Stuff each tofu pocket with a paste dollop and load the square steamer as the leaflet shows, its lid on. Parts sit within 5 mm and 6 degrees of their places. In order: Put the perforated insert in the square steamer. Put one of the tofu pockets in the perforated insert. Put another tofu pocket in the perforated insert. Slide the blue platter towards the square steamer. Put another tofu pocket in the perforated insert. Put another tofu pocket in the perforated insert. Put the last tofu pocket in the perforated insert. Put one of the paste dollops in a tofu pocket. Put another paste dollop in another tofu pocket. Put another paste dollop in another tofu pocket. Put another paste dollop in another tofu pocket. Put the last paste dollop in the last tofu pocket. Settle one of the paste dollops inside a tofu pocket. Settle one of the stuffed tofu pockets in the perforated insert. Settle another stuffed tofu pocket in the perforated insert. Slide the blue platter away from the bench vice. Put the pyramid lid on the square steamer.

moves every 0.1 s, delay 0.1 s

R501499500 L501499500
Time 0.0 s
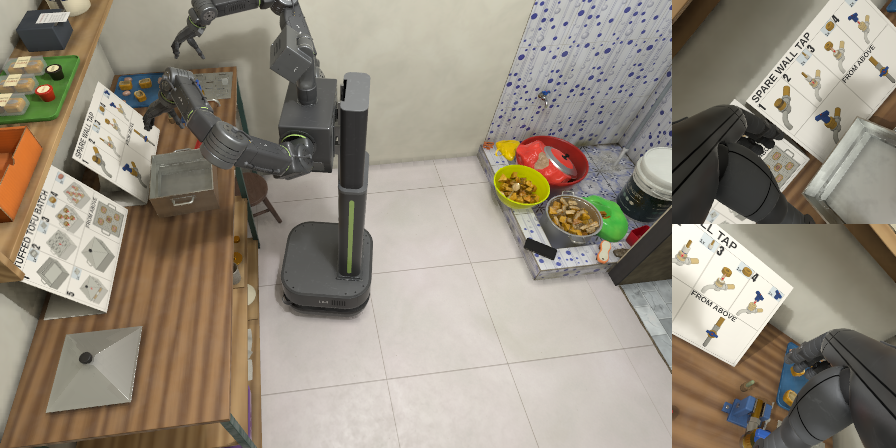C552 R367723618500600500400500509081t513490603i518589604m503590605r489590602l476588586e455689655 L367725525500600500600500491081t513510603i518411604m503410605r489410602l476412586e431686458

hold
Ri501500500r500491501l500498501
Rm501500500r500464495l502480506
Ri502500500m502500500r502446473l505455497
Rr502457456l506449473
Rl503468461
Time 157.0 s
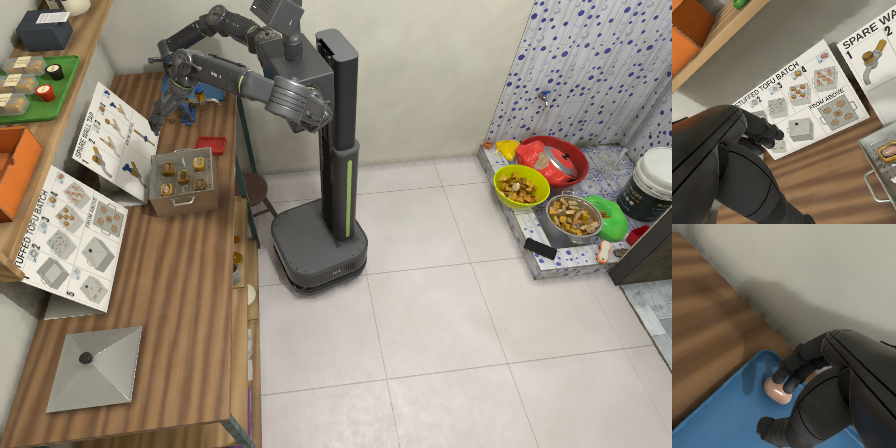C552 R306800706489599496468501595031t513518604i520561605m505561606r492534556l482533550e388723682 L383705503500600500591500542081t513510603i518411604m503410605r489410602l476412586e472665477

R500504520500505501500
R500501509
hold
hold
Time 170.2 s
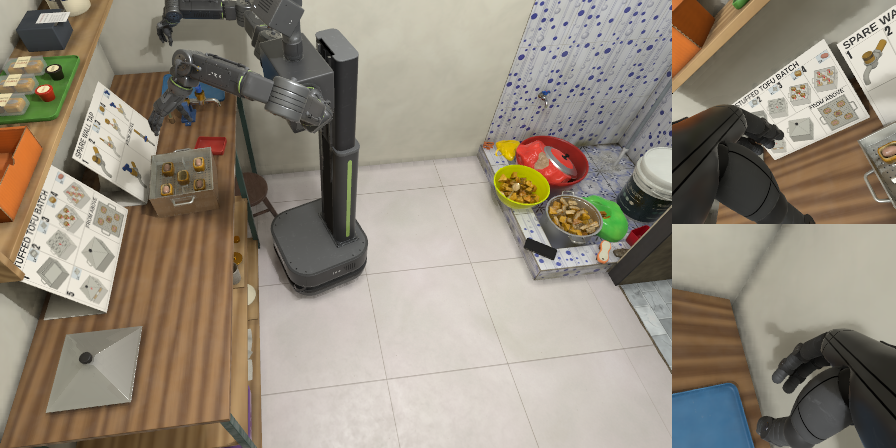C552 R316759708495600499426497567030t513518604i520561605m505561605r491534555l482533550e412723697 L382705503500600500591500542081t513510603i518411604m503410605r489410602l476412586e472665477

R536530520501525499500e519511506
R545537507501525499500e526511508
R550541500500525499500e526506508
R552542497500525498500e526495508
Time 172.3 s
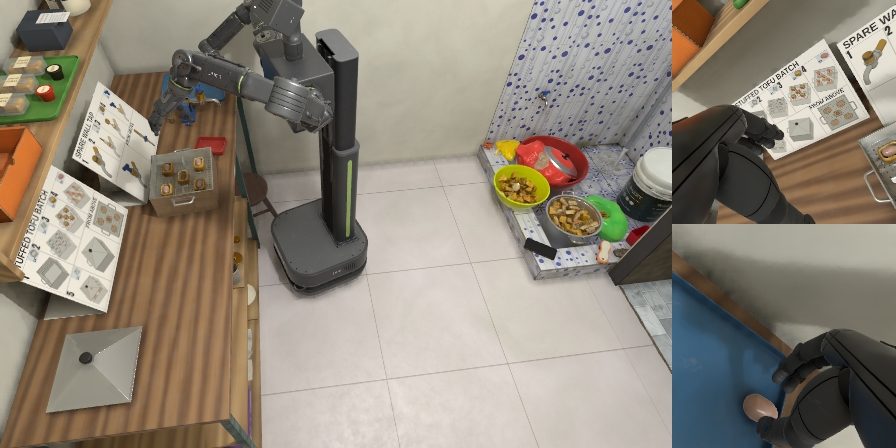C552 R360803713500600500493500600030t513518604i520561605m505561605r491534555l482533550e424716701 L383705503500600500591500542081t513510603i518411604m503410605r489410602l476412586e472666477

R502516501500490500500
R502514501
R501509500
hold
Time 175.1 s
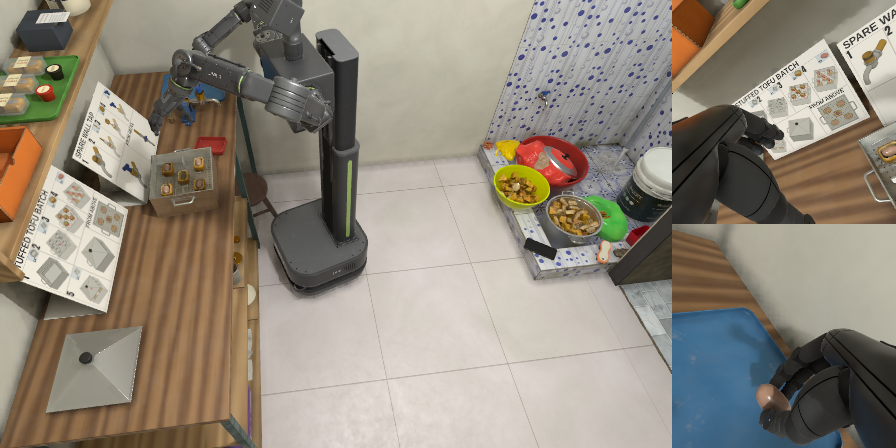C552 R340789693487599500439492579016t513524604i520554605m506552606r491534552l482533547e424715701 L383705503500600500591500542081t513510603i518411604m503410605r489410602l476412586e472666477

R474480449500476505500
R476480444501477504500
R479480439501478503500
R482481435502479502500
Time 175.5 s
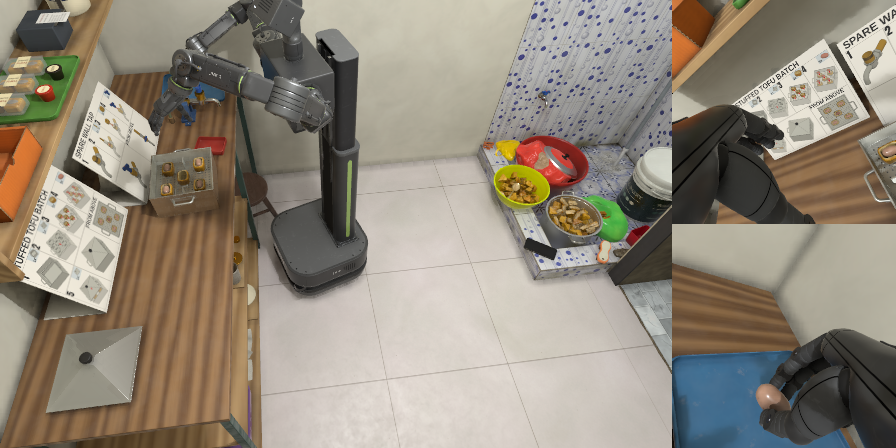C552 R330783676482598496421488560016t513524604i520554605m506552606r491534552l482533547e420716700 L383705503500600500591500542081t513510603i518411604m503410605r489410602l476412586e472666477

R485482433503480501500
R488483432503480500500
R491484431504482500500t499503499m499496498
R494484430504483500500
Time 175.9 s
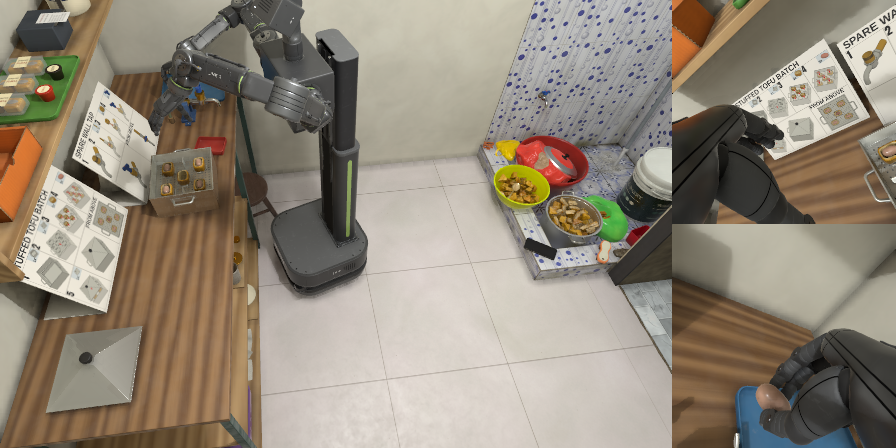C552 R325777654482598496409486539016t513524604i520554605m506552606r491534552l482533547e411718697 L383705503500600500591500542081t513510603i518411604m503410605r489410602l476412586e472666477

R496485429505484500500
R498485429506485499500e457508474
R499486429506486499500
R500486429506486499500
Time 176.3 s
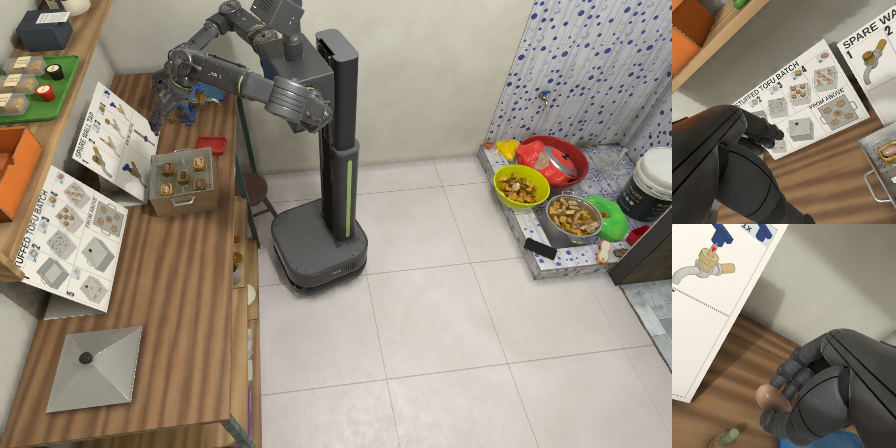C552 R323772631484599498404485521016t513524604i520553605m505551605r491534552l482533547e398722690 L383705503500600500591500542081t513510603i518411604m503410605r489410602l476412586e472666477

R502487429506487500500
R504487429506487500500
R506487429505487500500e460493452
R508487429505487499500e462481450
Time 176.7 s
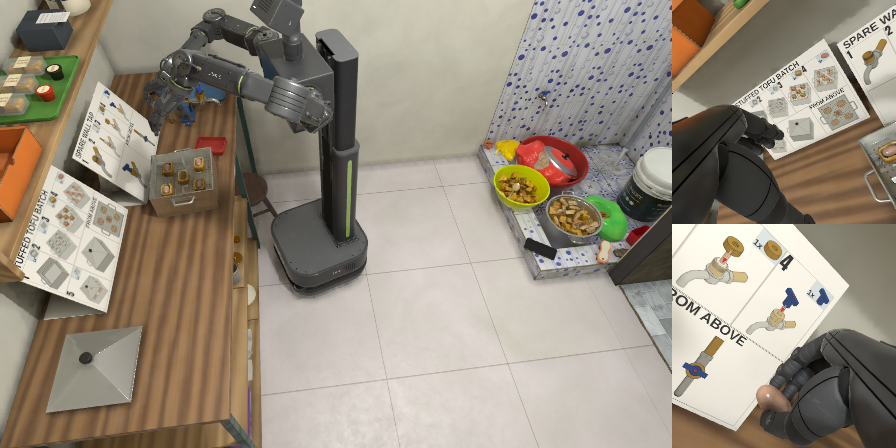C552 R323768608485599503401484505016t513524604i520553605m505551605r491534552l482533547e384724677 L383705503500600500591500542081t513510603i518411604m503410605r489410602l476412586e472665477

R510487430504488499500e466471446 Le499500500
R513486431504489499500e471469445
R516487432503490499500e476469443
R519487432503490499500e481465440
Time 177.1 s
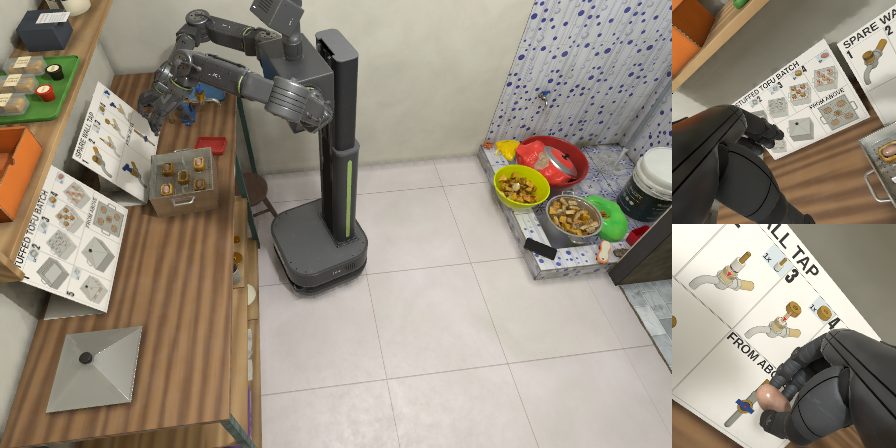C552 R326765584485599506401486491016t513524604i520553605m505551605r491534552l482533547e372717660 L383705503500600500591500542081t513510603i518411604m503410605r489410602l476412586e472665477

R524487434502491498500e487461438
R528487436501492497500e493459438
R535488440499493496500e500457440
R540490443498495495500e507455442
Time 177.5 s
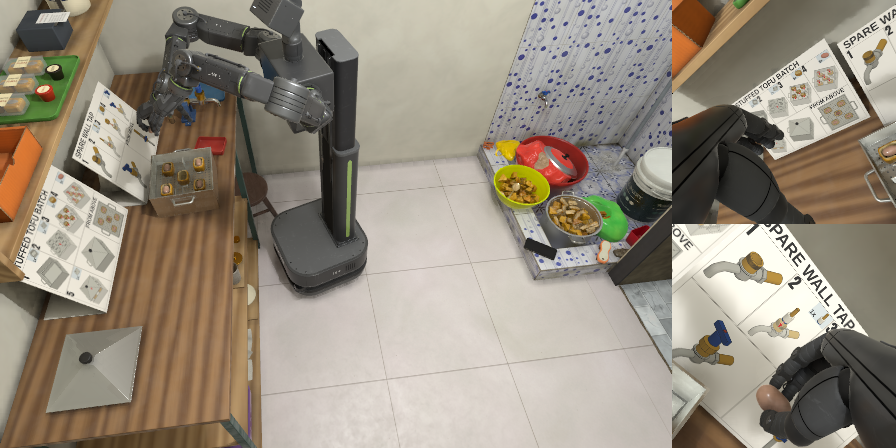C552 R333761562487599507402489481016t513524604i520553605m505551605r491534552l482533547e367704640 L383705503500600500591500542081t513510603i518411604m503410605r489410602l476412586e472665477

R546495448496497493500e512458443
R548502451496498493500e515465444
R546515456496498493500e511484449
R541527462496498493500e506503455
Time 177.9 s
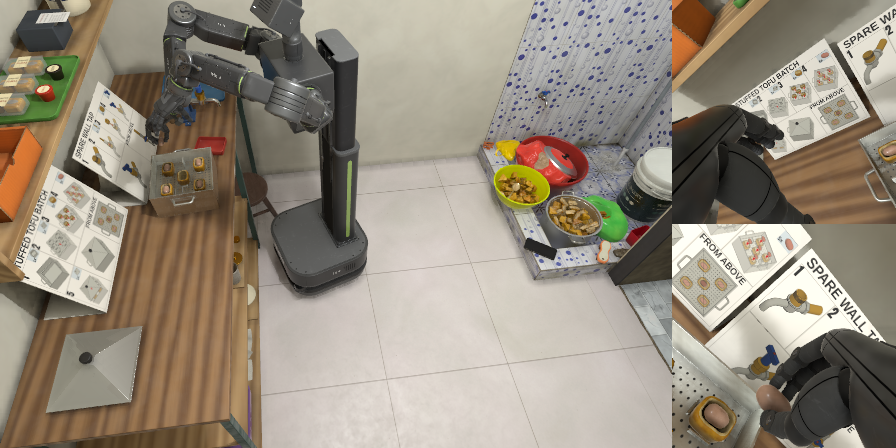C552 R348760544494600503403495478016t513524604i520553605m505551605r491534552l482533547e370690621 L383705502500600500591500542081t513510603i518411604m503410605r489410602l476412586e472665477

R528525475
hold
hold
hold
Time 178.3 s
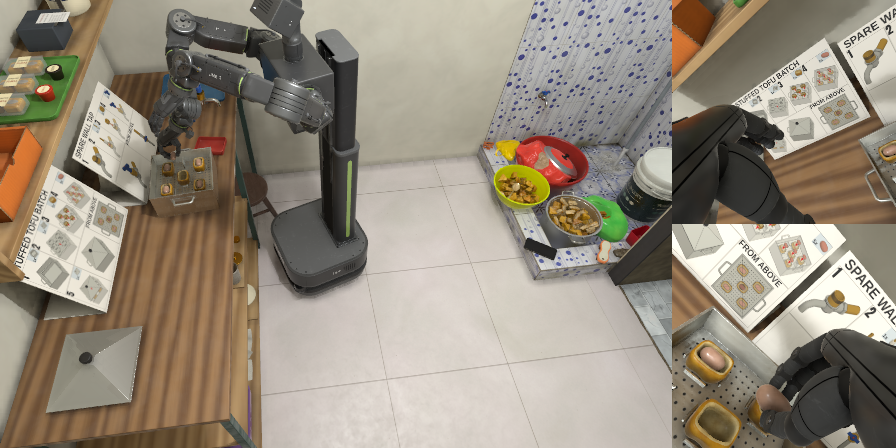C552 R357767535499600501403499476016t513524604i520553605m505551605r491534552l482533547e371691610 L383705502500600500591500542081t513510603i518411604m503410605r489410602l476412586e472665477

hold
hold
R504517497500500499500
R507534494
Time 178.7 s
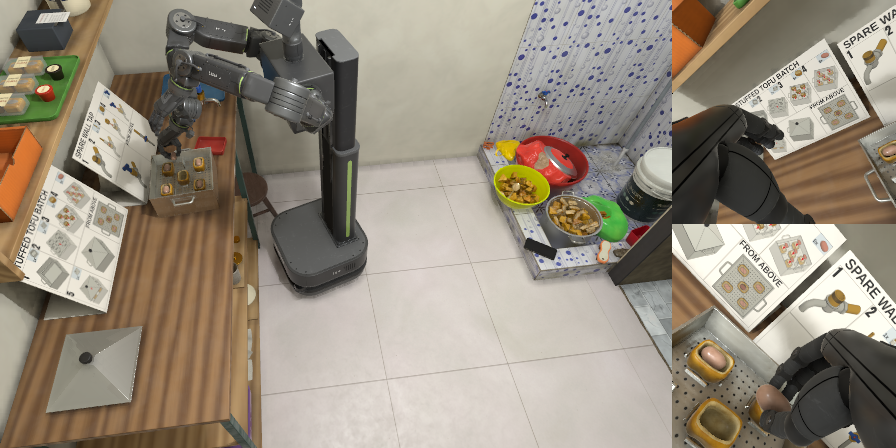C552 R357767536499600500403499476016t513524604i520553605m505551605r491534552l482533547e371691610 L383705502500600500591500542081t513510603i518411604m503410605r489410602l476412586e472665477

R508541494
R505535496
R503521499499500500500
hold
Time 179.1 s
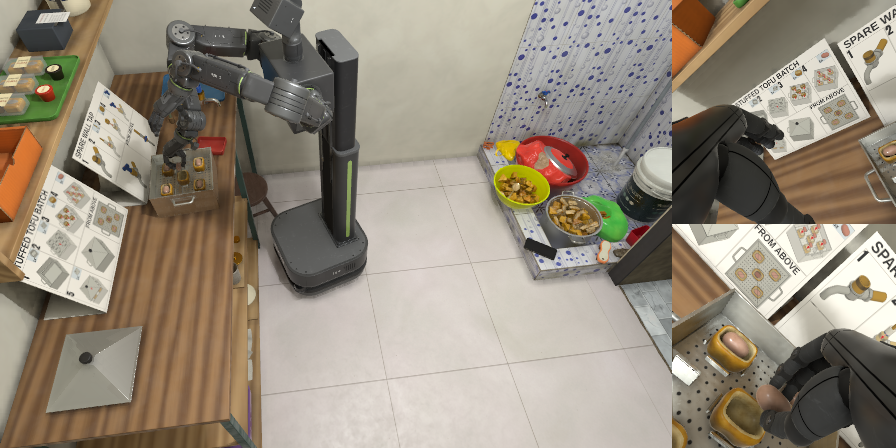C552 R359779533500600501403500476016t513524604i520553605m505551605r491534552l482533547e370698605 L383705502500600500591500542081t513510603i518411604m503410605r489410602l476412586e472665477

Ri500499500m501498500
hold
hold
hold
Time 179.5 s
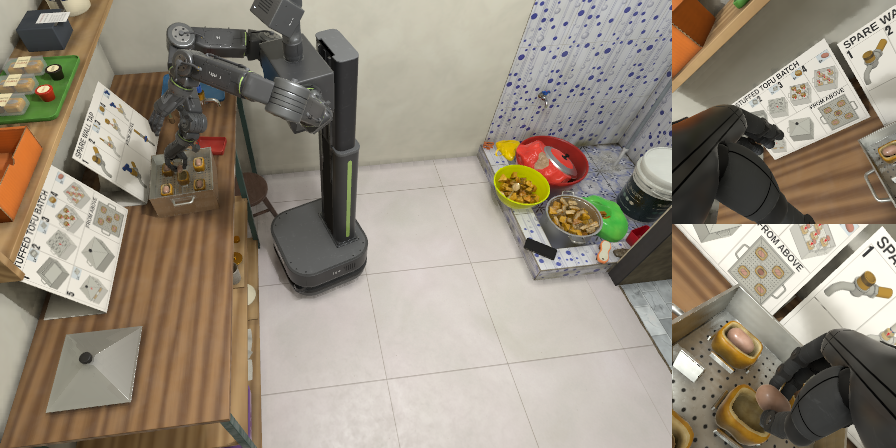C552 R359781533500600500403500476016t513524604i520553605m506552606r491534552l482533547e370700605 L383705502500600500591500542081t513510603i518411604m503410605r489410602l476412586e472665477

R500508501500498500500
R500516501500497500500
R500520501500497500500e495519501
R500518501t500503500e495520502
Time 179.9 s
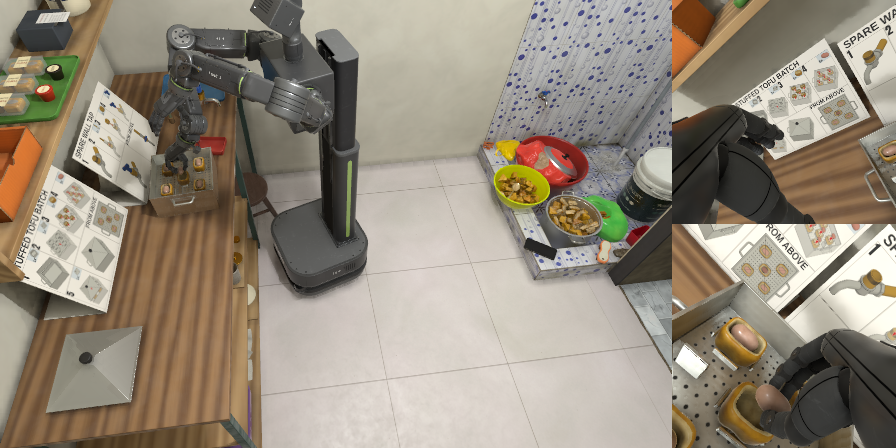C552 R359784533500600500403500474016t513524604i520553605m506552606r491534552l482533547e369701605 L383705502500600500591500542081t513510603i518411604m503410605r489410602l476412586e472665477

R500511501t500501500m500499500
Rt500499500i500501500m500501500
Rt500499500i500502500m500502500
Rt500498500i500503500m500502500
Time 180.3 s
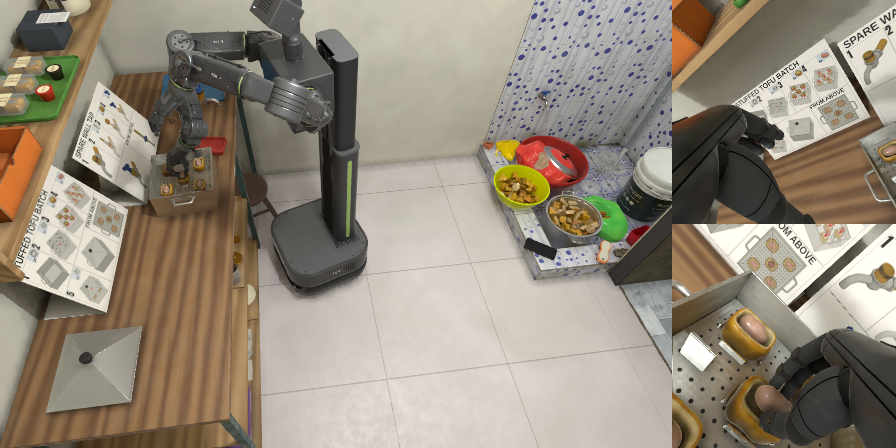C552 R358788533500600500404500473018t513523604i520554605m506553606r491534552l482533547e368706605 L383705502500600500591500542081t513510603i518411604m503410605r489410602l476412586e472665477

Rt500497500i500503500m500503500
Rt500496500i500504500m500506500r500500501l500500501
Rt500498500i500504500m500506499r500500502
Rt500499500l500500501
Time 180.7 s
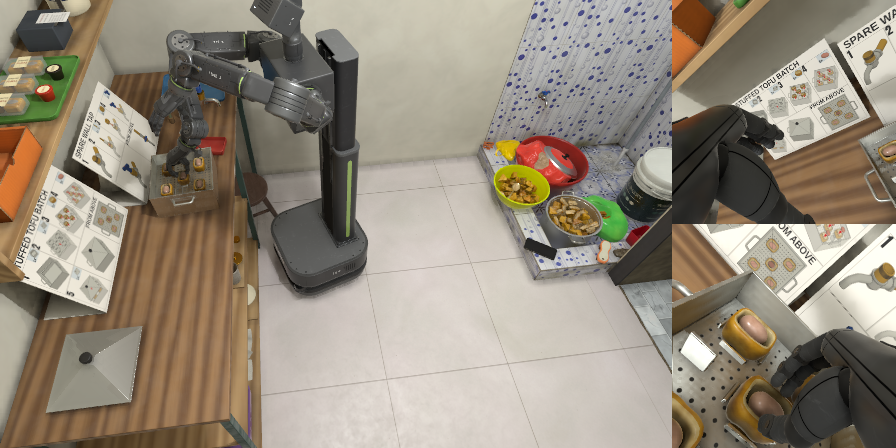C552 R359788533500600500404500473026t513519604i520558605m506557606r491534552l482533547e368706605 L383705502500600500591500542081t513510603i518411604m503410605r489410602l476412586e472665477

Rr500500502l501500501
Rr500500502l501500501
R500494502l500500501
R498488503m499500500l500500501
R493483505l500500501
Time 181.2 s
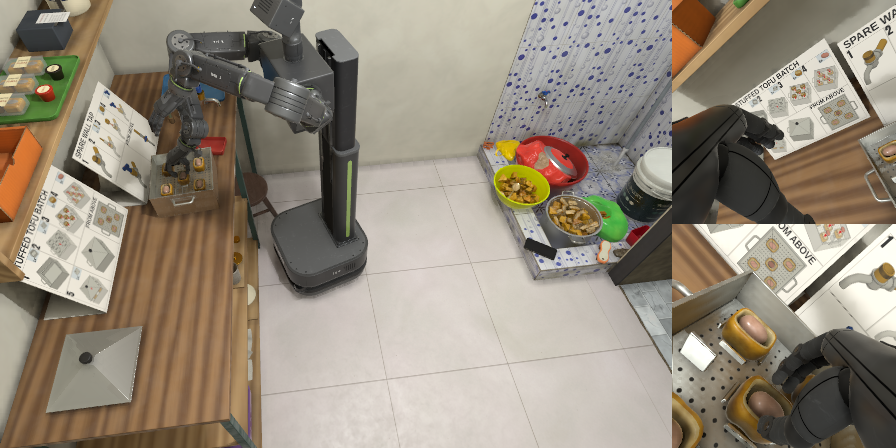C552 R359787534500600500404500473029t513519604i520560605m506560605r492534555l482533549e368706605 L383705502500600500591500542081t513510603i518411604m503410605r489410602l476412586e472665477

R489481507
R486484508
R487488509
R491493507
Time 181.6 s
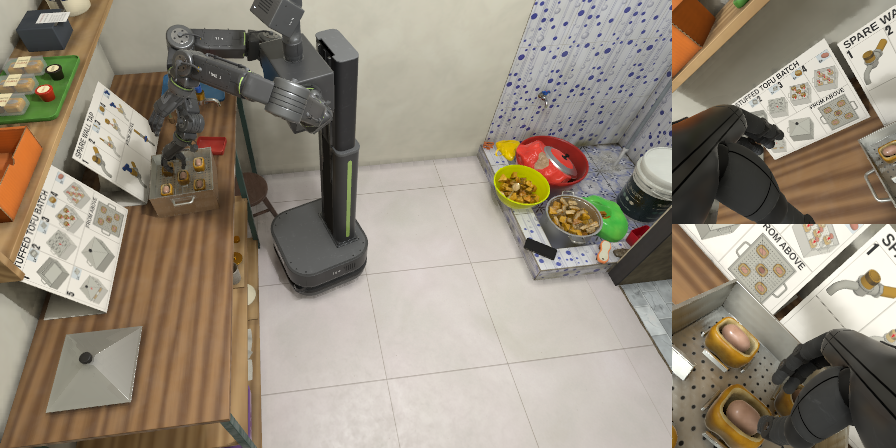C552 R356782535500600500404500473029t513519604i520560605m505560605r492534555l482533550e368703609 L383705502500600500591500542081t513510603i518411604m503410605r489410602l476412586e472665477

hold
R499498502
hold
hold
R499500494500501500500
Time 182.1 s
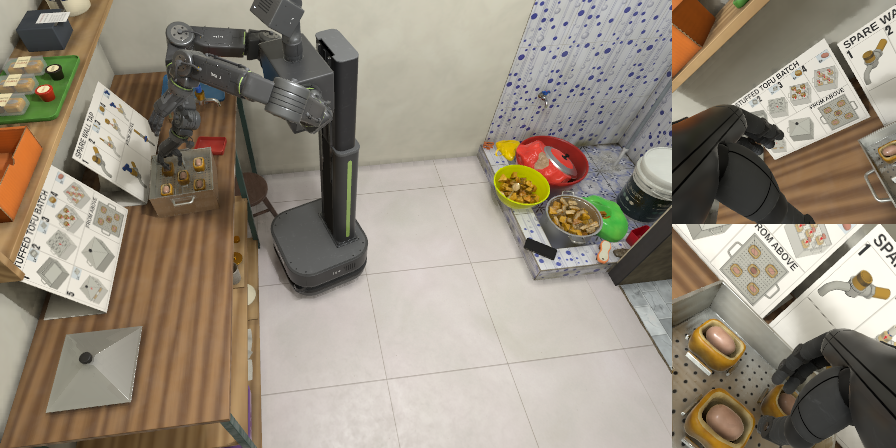C552 R353780537500600500404500473029t513519604i520560605m505560605r491534555l482533550e367702611 L383705502500600500591500542081t513510603i518411604m503410605r489410602l476412586e472665477

R496500486500502500500
R494501476500504500500
R492501469500506500500
R490502463500507500500e510512463
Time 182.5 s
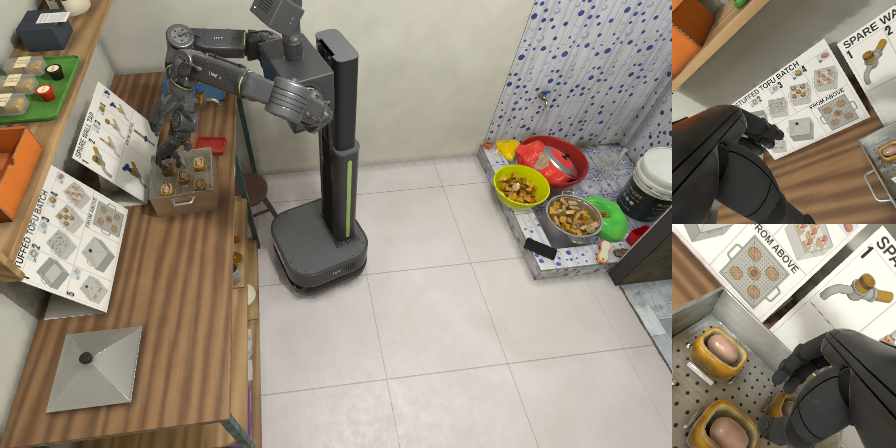C552 R352781533500600500403500475029t513519604i520560605m505560605r491534555l482533550e368704607 L383705503500600500591500542081t513510603i518411604m503410605r489410602l476412586e472665477

R490503462499507500500e512514460
R491509466499506501500e513516462
R494515474499505501500
R496518485
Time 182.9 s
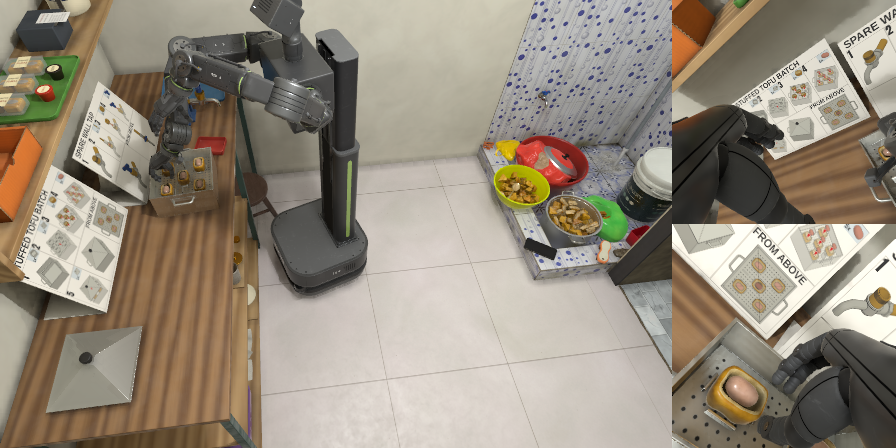C552 R348782521501600501401501483029t513519604i520560605m505560605r491534555l482533550e371708595 L383705502500600500591500542081t513510603i518411604m503410605r489410602l476412586e472665477

R498516494
R499511499
hold
hold
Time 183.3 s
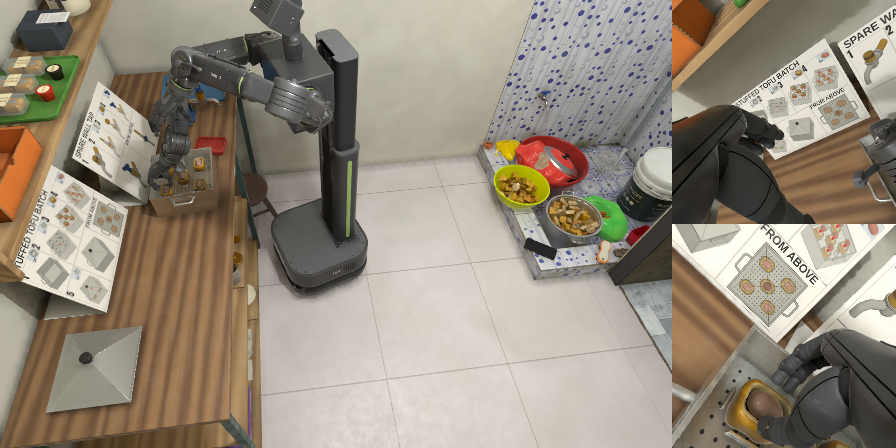C552 R347787516500600500401500485029t513519604i520560605m505560605r491534555l482533550e373713590 L383705502500600500591500542081t513510603i518411604m503410605r489410602l476412586e472665477

Rt500503500i500498500m500498500
Rt500508500i500493500m500492500
R501499502t500504500i500496500m500496500
Ri500501500m500500499r500500499l501500499
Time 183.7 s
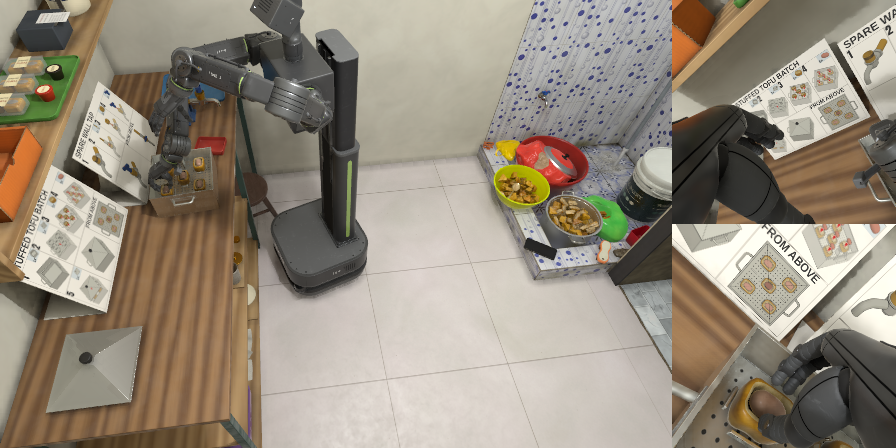C552 R347788516500600500401500485024t513521605i520557605m505558605r491534555l482533550e373713590 L383705502500600500591500542081t513510603i518411604m503410605r489410602l476412586e472665477

Rt500501499i500503500m500503500r500500498
R500499501500498500500l500500498
R501499501500496500500r500500498
R501499502500494500500
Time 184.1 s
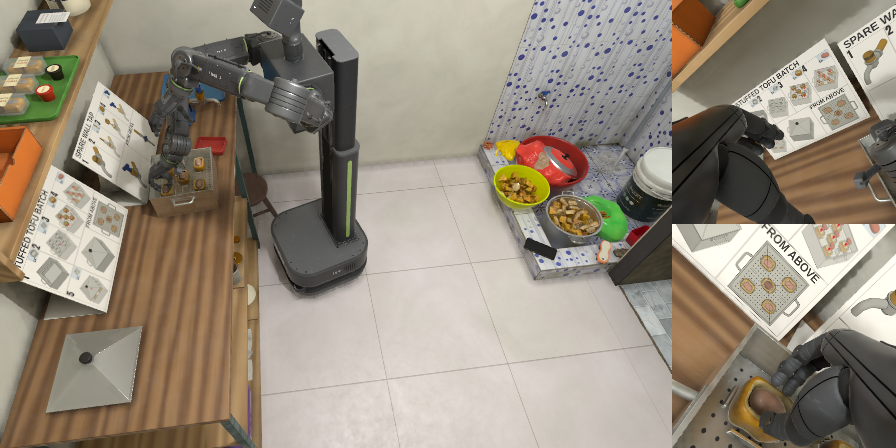C552 R347788516500600500401500485023t513522604i520558605m505558605r492534554l482533548e373713590 L383705502500600500591500542081t513510603i518411604m503410605r489410602l476412586e472665477

R501499502500493500500
Rt500502500i500499500m500499500
hold
Rt500499500i499500500m501500500
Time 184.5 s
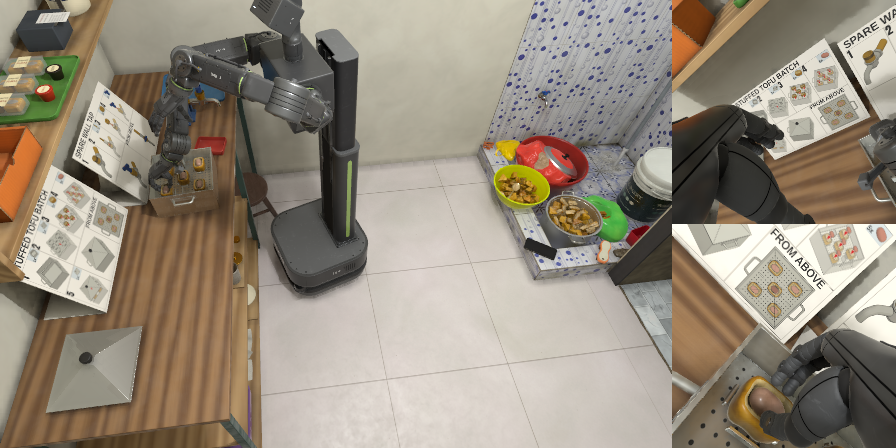C552 R347788516500600500402500478022t513523604i520558605m505558605r492534553l482533548e372713591 L383705502500600500591500542081t513510603i518411604m503410605r489410602l476412586e472665477

Rt500496500i500502500m500502500r500500502l501500501
Rt500495500i500503500m500503500
Rl500500501
Rr500500501l500500502
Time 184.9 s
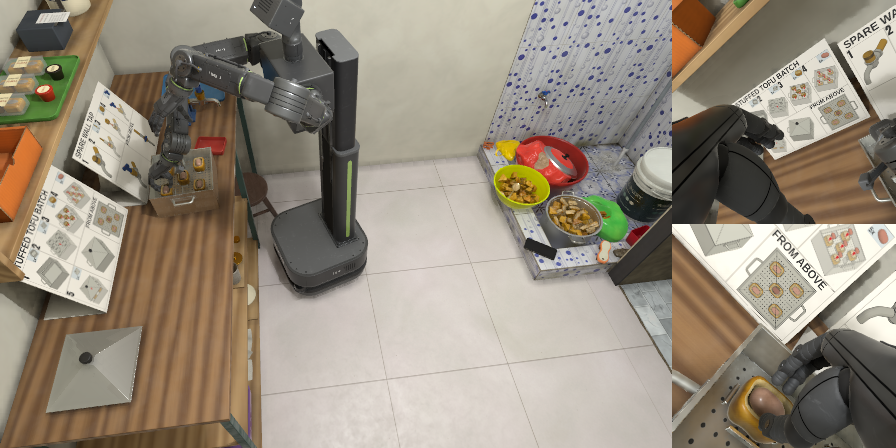C552 R347788516500600500403500478027t513520604i520559605m505559605r492534554l482533548e372713592 L383705502500600500591500542081t513510603i518411604m503410605r489410602l476412586e472665477

hold
R500494502
R498488503
R494483506
R490481508
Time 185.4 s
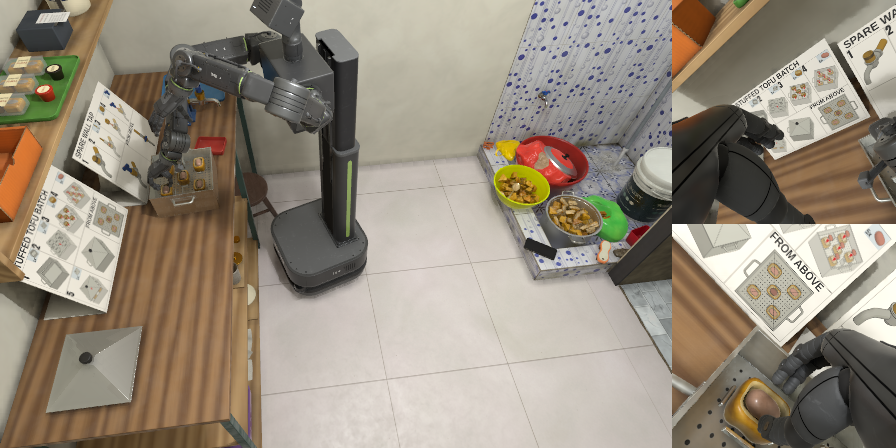C552 R347786517500600500402500478028t513519604i520560605m505560605r492534555l482533550e372712592 L383705502500600500591500542081t513510603i518411604m503410605r489410602l476412586e472665477

R487484510
R487488510
R491492507
hold
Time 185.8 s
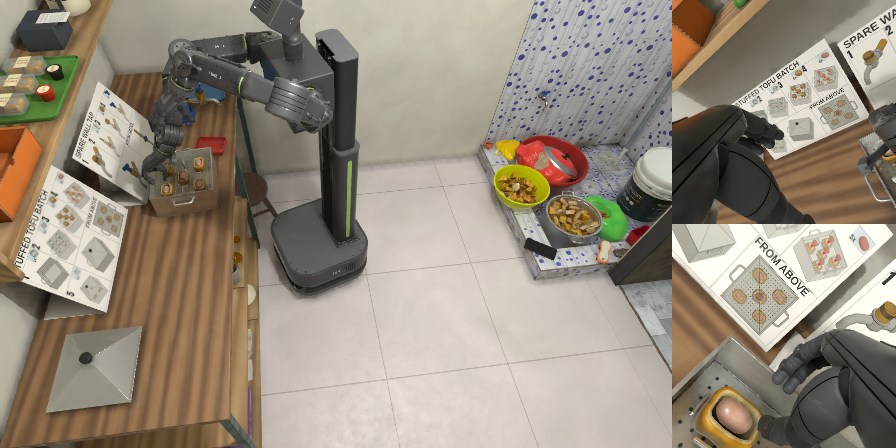C552 R343781520500600500403500478028t513519604i520560605m505560605r492534555l482533550e371709596 L383705502500600500591500542081t513510603i518411604m503410605r489410602l476412586e472665477

R499498502
hold
hold
R506503498500498500500e502500496
R511506495500496500500
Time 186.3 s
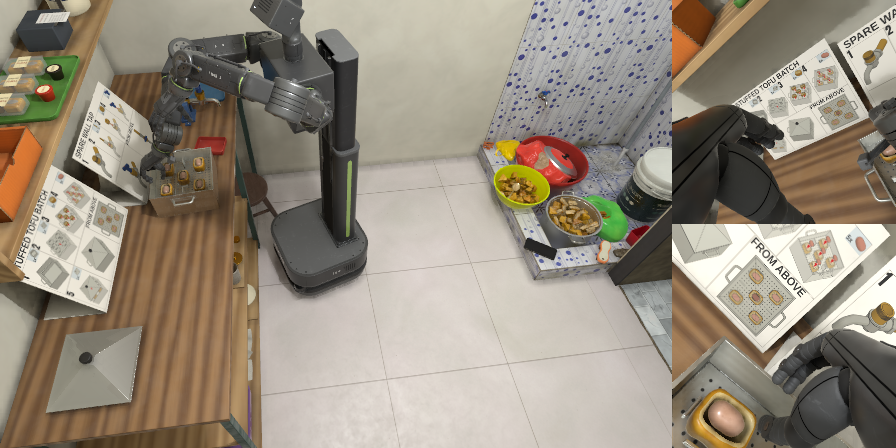C552 R342780520500600500403500478028t513519604i520560605m505560605r492534555l482533550e371709596 L383705502500600500591500542081t513510603i518411604m503410605r489410602l476412586e472665477

R515512492500494500500e501511494
R515515492500494500500e500517496
R512517494500495500500e500518497
R507515497e500516497
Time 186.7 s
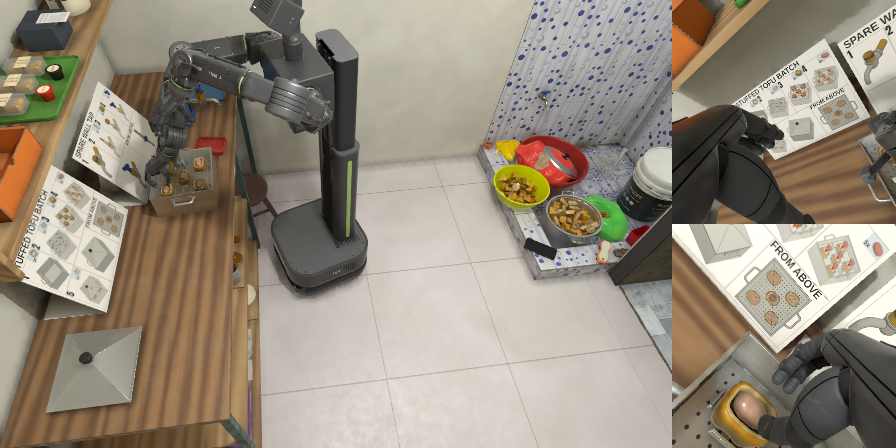C552 R346785517500600501404500472028t513519604i520560605m505560605r492534555l482533550e371711595 L383705502500600500591500542081t513510603i518411604m503410605r489410602l476412586e472665477

R504510499e500511499
Re500506499
R501501501
Rt500502500i500498500m500498500
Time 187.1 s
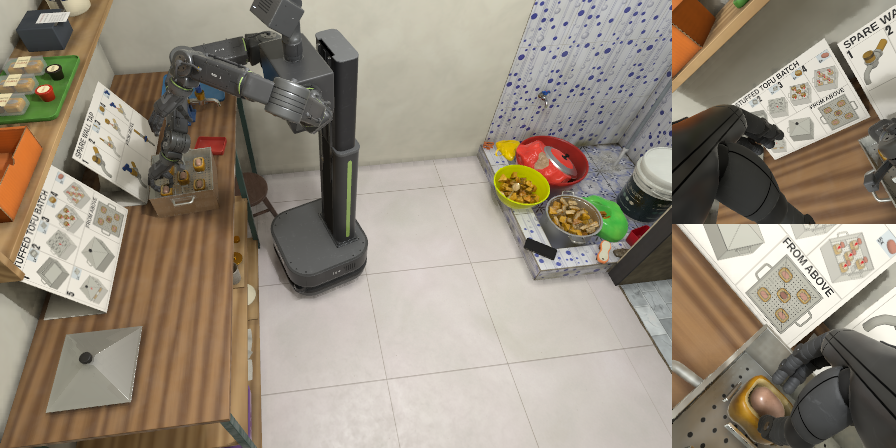C552 R347788516500600501405500470028t513519604i520560605m505560605r492534555l482533550e371715594 L383705502500600500591500542081t513510603i518411604m503410605r489410602l476412586e472665477

Rt500507500i500492500m500492500
Rt500504500i500496500m500496500
Ri500499500m500499500r500500499l500500499
Ri500498500m500498500r500500501l501500500
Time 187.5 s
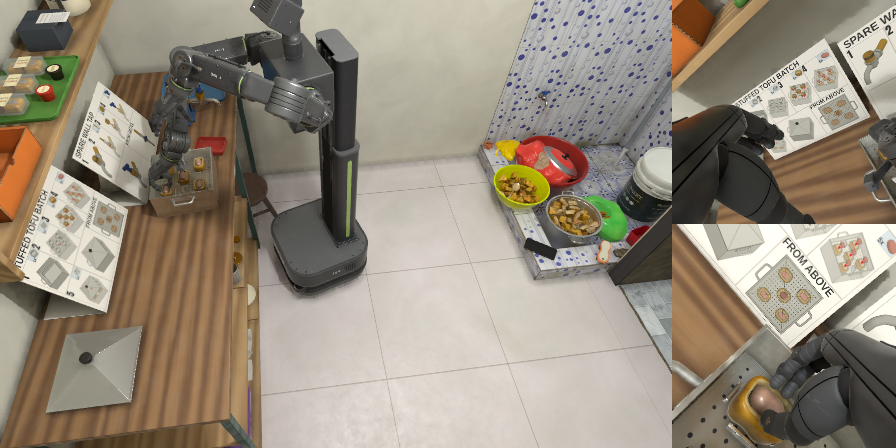C552 R347788516500600501405500470019t513524604i520555605m505555605r492534555l482533550e371715594 L383705502500600500591500542081t513510603i518411604m503410605r489410602l476412586e472665477

Rt500502500i500496500m500495500
Rr500500501
Rt500503500i500496500m500496500
Rt500503500
Rm500499500
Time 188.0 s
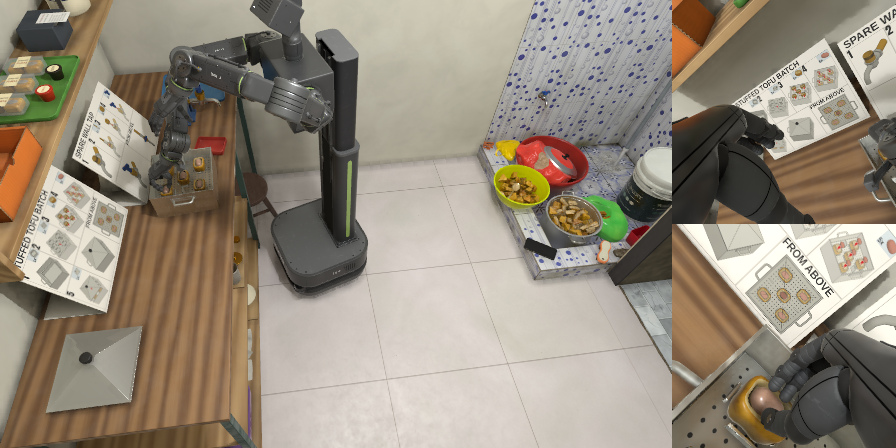C552 R347788516500600501405500470013t513526604i520551605m505550605r492534556l483533550e371715594 L383705502500600500591500542081t513510603i518411604m503410605r489410602l476412586e472665477

Rt500501500m500499500r500500499
Rt500501500i500499500r500500498l500500499
Rt500499500r500500499l499500500
Rt500502500i500499500l500500499
